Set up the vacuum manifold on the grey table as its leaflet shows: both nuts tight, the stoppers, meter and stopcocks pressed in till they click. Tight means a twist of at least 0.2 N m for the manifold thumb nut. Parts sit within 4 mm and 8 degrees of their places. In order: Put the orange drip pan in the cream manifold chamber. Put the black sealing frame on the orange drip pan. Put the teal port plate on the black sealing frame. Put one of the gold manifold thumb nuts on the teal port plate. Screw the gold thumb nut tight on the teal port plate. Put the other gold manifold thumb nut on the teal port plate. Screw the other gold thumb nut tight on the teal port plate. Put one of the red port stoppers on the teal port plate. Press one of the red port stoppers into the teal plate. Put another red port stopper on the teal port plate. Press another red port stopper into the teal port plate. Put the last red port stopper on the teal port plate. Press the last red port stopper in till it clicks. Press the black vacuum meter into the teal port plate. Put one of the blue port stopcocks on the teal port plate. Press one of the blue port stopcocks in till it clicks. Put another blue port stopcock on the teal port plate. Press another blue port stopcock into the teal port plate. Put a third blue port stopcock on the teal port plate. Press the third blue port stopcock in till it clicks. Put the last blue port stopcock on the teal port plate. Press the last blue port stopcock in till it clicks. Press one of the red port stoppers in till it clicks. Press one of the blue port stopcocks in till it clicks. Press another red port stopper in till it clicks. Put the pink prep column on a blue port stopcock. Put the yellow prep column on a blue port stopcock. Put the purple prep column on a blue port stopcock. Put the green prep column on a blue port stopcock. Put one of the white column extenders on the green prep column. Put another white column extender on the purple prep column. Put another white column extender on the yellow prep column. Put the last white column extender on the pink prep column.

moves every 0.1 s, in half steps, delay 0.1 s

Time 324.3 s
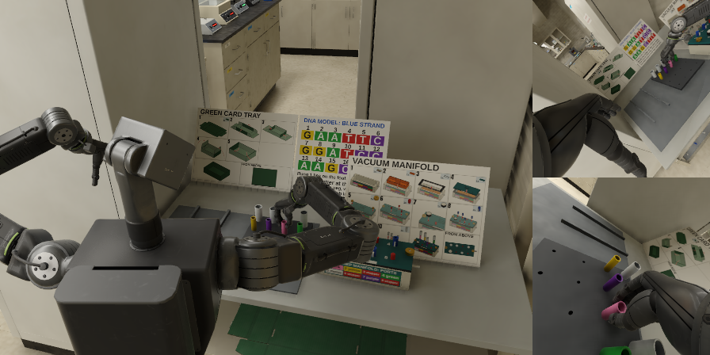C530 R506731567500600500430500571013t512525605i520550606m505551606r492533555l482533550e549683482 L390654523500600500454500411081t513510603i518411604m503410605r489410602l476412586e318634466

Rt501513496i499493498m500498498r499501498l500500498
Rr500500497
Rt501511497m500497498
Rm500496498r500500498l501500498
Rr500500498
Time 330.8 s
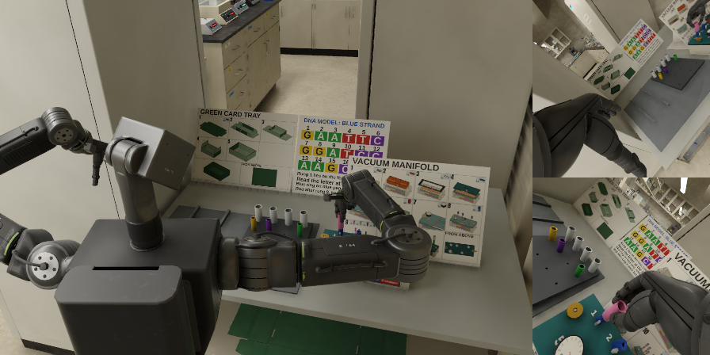C530 R548707541495600503497497600012t512526605i521550606m506551605r492533551l484531548e567663442 L390654523500600500454500411081t513510603i518411604m503410605r489410602l476412586e318634466

Rt500498500i500503500m500503500
R499492498t500497500i500503500m500503500
R494474502500498500500t501492499i500510499m500508500r500500502l499501501
R482458506500496500500i499510499m500508500
R449466522500492500500t501494500
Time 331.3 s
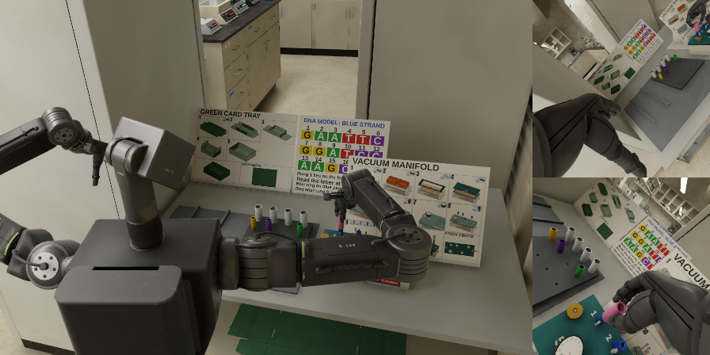C530 R548706541495600503497497600021t512522605i521555606m506556605r492533551l483531548e567662443 L390654523500600500454500411081t513510603i518411604m503410605r489410602l476412586e318634466

R415488540499486498500m500503500r500500502
R393508554500482497500l500501501e485526585
R384518558500480497500e477528594
R383524556500480497500r499500501
R381526555500480497500
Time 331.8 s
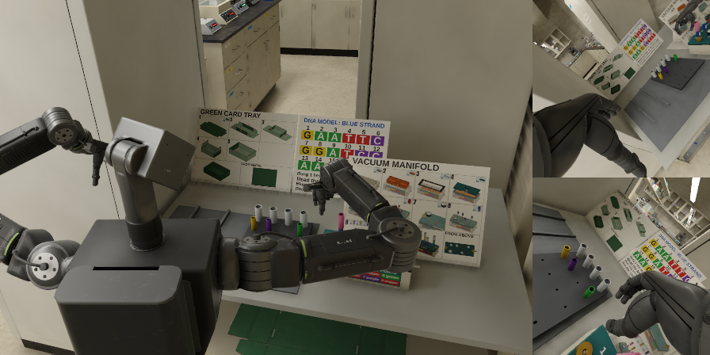C530 R530703550496600502486497599034t513516605i520563605m506562605r492533554l482533550e565667457 L390654524500600500454500411081t513510603i518411604m503410605r489410602l476412586e318634466

R384528555500482497500
R384530555500482497500r500501501
R384532555500482497500
R384532555500480497500
R387534556500480497500
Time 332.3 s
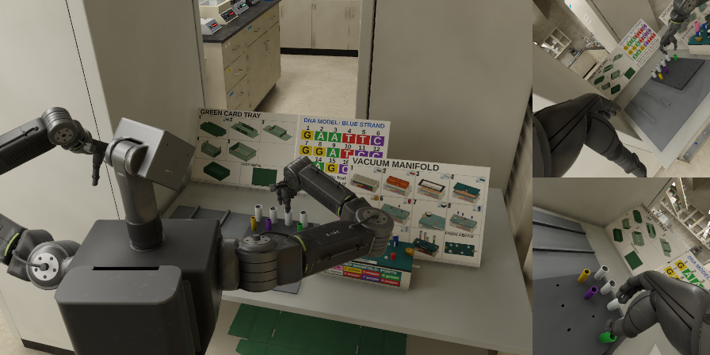C530 R504710563498600501472499596034t513516605i520563605m506562605r492534555l482533550e555674478 L390654523500600500454500411081t513510603i518411604m503410605r489410602l476412586e318635466

R390538553500482497500e424520578
R410546543502486499500
R435552530502490499500
R466540515
R486520505
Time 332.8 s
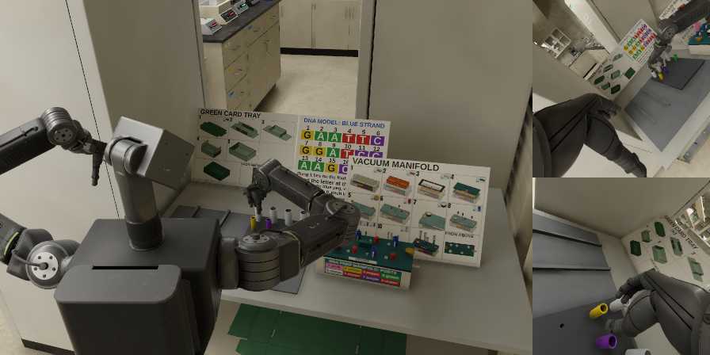C530 R482719574500600500460500592034t513516605i520563605m506562605r492534556l482533550e539679494 L390654524500600500454500411081t513510603i518411604m503410605r489410602l476412586e318634466

hold
hold
hold
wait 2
R503500498
hold
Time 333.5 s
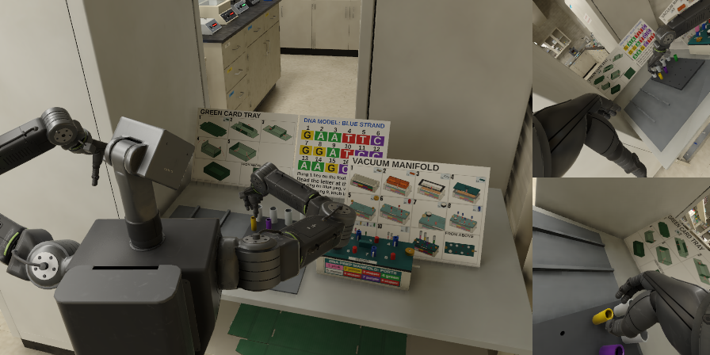C530 R480722575500600500459500591034t513516605i520563605m506562605r492534556l482533550e538681495 L390654523500600500454500411081t513510603i518411604m503410605r489410602l476412586e318634466

hold
R502498499
hold
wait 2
R499520496t500506500i500496500m500495500
R499540496
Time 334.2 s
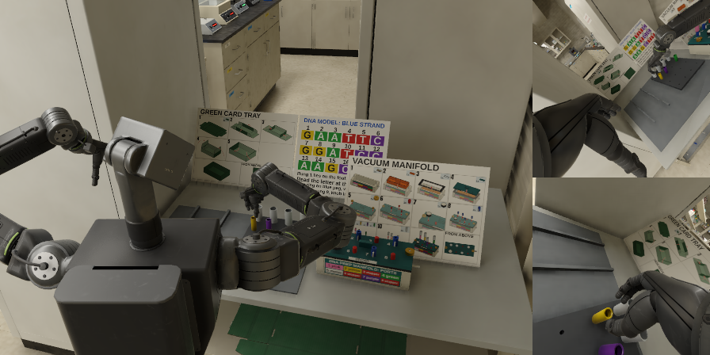C530 R481722575500600500459500591034t513516605i520563605m506562605r492534556l482533550e538681495 L390654523500600500454500411081t513510603i518411604m503410605r489410602l476412586e318634466

R499548496t500506500i500496500m500495500
R500540497t500505500i500496500m500495500
R500524497t500505500i500496500m500495500
Rt500504500i500496500m500495500
Rt500505500i500496500m500495500
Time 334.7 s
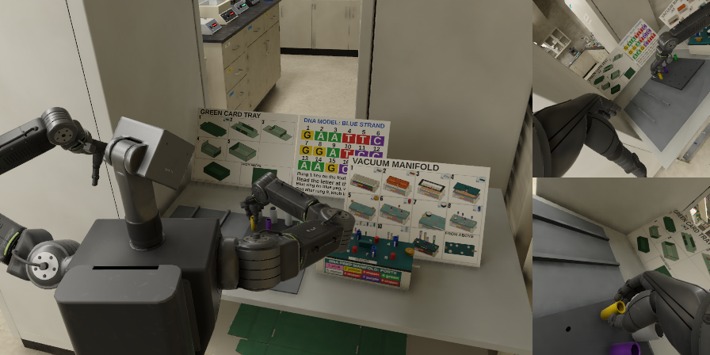C530 R480731575500600500459500591018t513525605i520556605m506554605r492534556l482533550e537685494 L390654524500600500454500411081t513510603i518411604m503410605r489410602l476412586e318634466

Rt500505500i500496500m500495500
Rt499500500i500495500m500499500
Ri500495500
Rt500507498i500499500m499497499
Rt501513496i499499499m499495498r500500498l500500498
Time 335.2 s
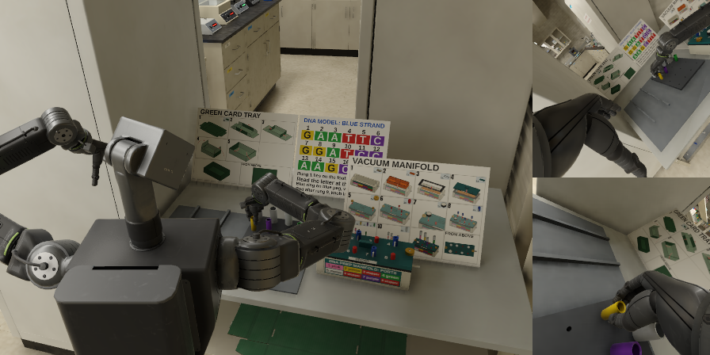C530 R480731574500600500459500591014t512525605i520551606m506551606r492534556l482533550e537685494 L390654523500600500454500411081t513510603i518411604m503410605r489410602l476412586e318634466

Rt502511497i499500499
Rt501510497i499497498r500500497
Ri499495499m500495498l501500498
Ri499495499r500500498l502499499
hold
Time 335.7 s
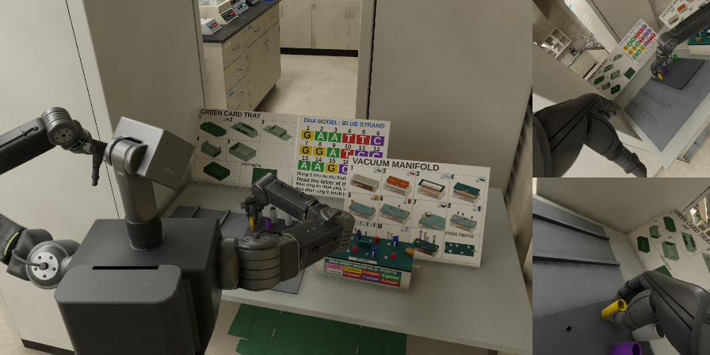C530 R480731575500600500459500591011t513528604i520553605m505551605r492534553l482533548e537685494 L390654523500600500454500411081t513510603i518411604m503410605r489410602l476412586e318634466

hold
Rl501499501
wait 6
R500482500
R500466497
R505454489
R509452476
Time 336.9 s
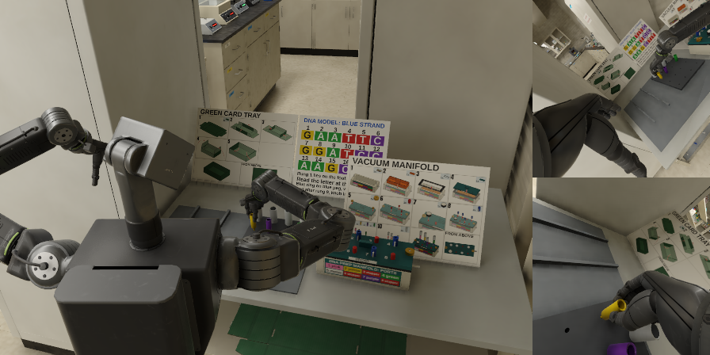C530 R480727574500600500459500591011t513528604i520553606m505551605r492534552l484531548e537684494 L390654524500600500454500411081t513510603i518411604m503410605r489410602l476412586e318634466

R524454445
R537456416e564476446
R549460395e576472427
R554462388e576468417
R563464390
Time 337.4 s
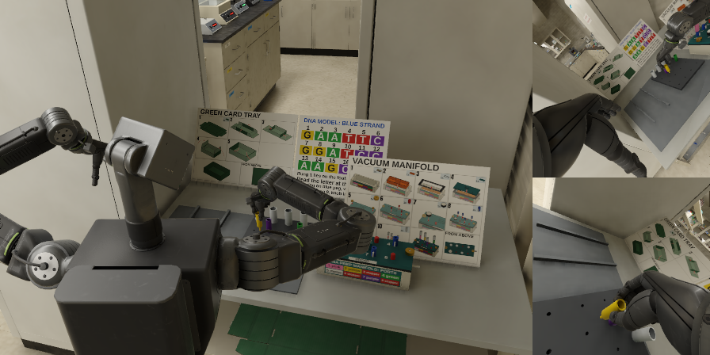C530 R487718559500600502459499591011t513528604i520553606m505550605r492534552l484531548e548679485 L390654523500600500454500411081t513510603i518411604m503410605r489410602l476412586e318634466

R568464393
R574464398497502500500
R581464404
R589462415
R598460423498502501500
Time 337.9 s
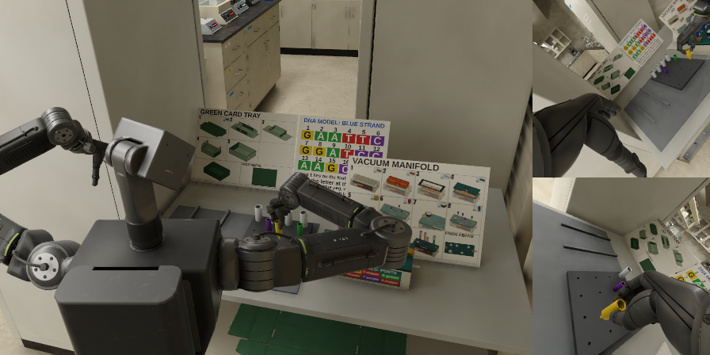C530 R504710537500600501460499592011t513528604i520553606m505550605r492534552l484531548e563671462 L390654523500600500454500411081t513510603i518411604m503410605r489410602l476412586e318635466

R607458439
R612458453
R618460471497502500500
R622462487
R624464506500502500500
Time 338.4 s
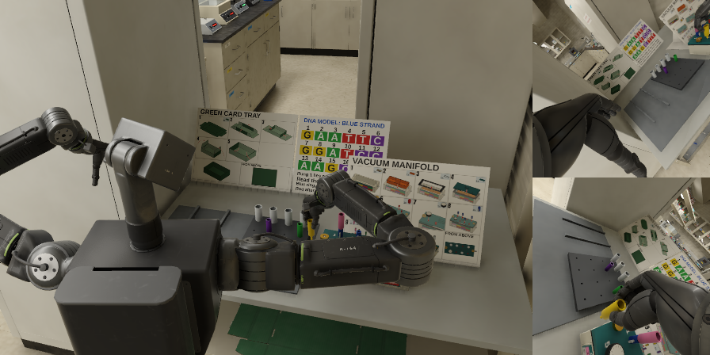C530 R528701526500600500461500592011t513528604i520553606m505550605r492534552l484531548e568660437 L390654523500600500454500411081t513510603i518411604m503410605r489410602l476412586e318635466

R623468519500502500500
R621476533
R614486541
R592508541502502499500
R566528533
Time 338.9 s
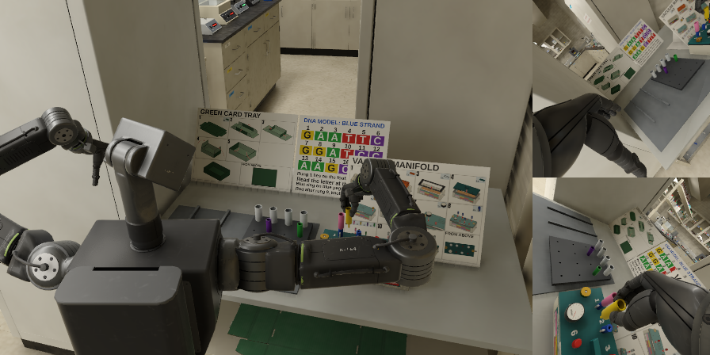C530 R553696531499600500462500592011t513528604i520553606m505550605r492534552l484531548e568659436 L390654523500600500454500411081t513510603i518411604m503410605r489410602l476412586e318635466

R536528518
R514514505500502497500
R502502499
hold
hold
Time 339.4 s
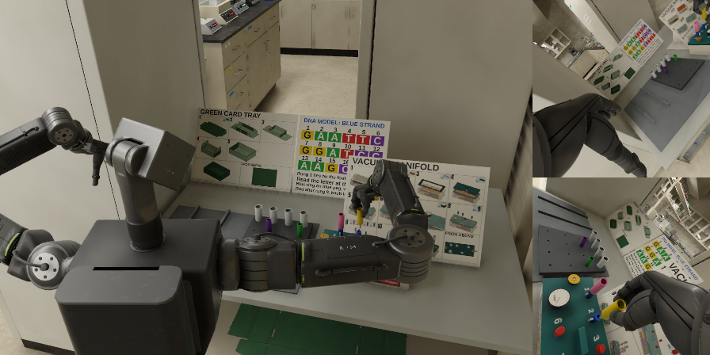C530 R562700535499600500463499593011t513528604i520553606m505550605r492534552l484531548e568661440 L390654523500600500454500411081t513510603i518411604m503410605r489410602l476412586e318635466

hold
hold
R496498498
R494498499
hold
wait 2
